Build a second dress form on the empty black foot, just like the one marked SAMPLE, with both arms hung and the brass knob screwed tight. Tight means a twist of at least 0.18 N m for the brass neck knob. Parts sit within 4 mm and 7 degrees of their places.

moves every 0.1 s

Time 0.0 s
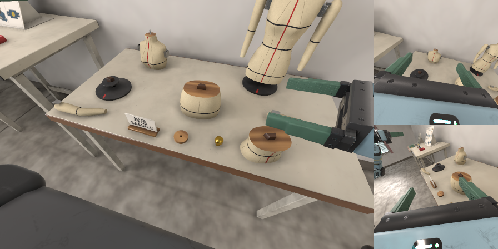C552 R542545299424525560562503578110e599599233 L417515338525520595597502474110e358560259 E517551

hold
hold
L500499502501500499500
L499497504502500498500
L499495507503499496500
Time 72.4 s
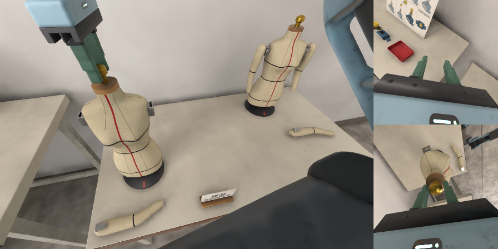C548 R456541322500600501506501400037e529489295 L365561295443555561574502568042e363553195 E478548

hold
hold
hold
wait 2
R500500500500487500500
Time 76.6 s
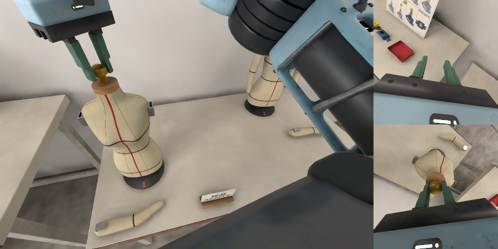C548 R456541322500600501441500420029e529508308 L365561295443555561574502568042e363553195 E478548

R500500500500540500500
R500500500500550500500
R500500500500553501500e502492497
R500500500500554501500
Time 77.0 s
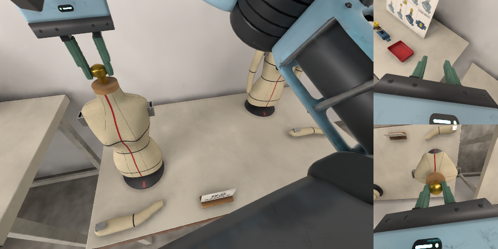C548 R456541322500600501403500474029e530506307 L365561295443555561574502568042e363553195 E478548

R500500500499555501500
R500500500499555501500
R500500500500554501500
R500500500500554500500e501491495
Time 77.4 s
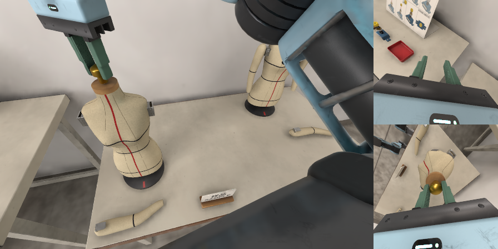C548 R457541322500600501414500552029e530503306 L365561295443555561574502568042e363553195 E478548

R500501500500554500500
R500501500500554501500
R500501500500555501500
R500501500499555501500
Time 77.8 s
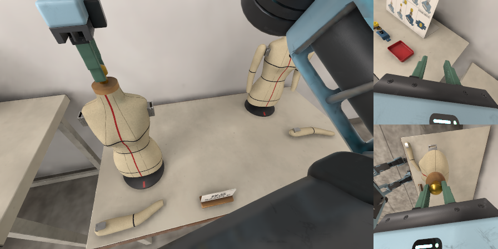C548 R456541322500600501468499595029e530500305 L365561295443555561574502568042e363553195 E478548

R500501500499554500500
R500501500500554500500e500490493
R500501500500554500500
R500501500500555500500
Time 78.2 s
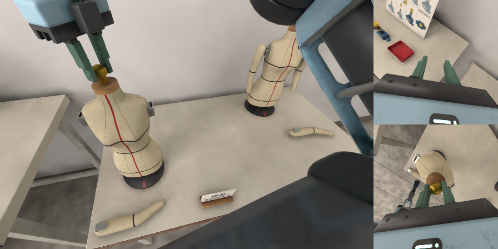C548 R456541322500600500555500584029e530497302 L365561295443555561574502568042e363553195 E478548

R500501500500555500500
R500501500500555501500
R500501500500554501500e500490492
R500501500499554500500
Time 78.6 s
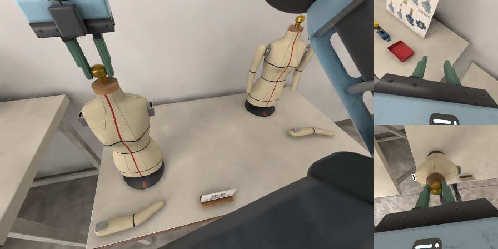C548 R456541322499600501596501528029e530493299 L365561295443555561574502568042e363553195 E478548

R500501500499554500500
R500501501500554500500
R500501500500555500500
R500501500500555500500e497490488
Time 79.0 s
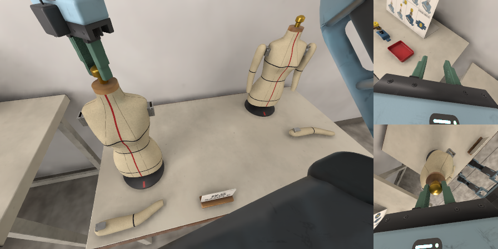C548 R456541322499600501581501441029e529490296 L365561295443555561574502568042e363553195 E478548

R501501501500554500500
R501501501500552500500
R500501500500544500500e500499498
R500501500500533500510e502505506
